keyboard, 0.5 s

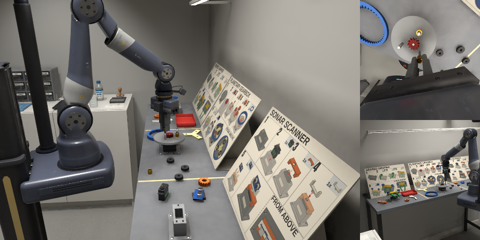R -65 413 1081, -1 100 0, 75 0 -66, 15. Base. Camera 529, 0 33 94, 100 1 0

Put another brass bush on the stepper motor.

> f12 x15
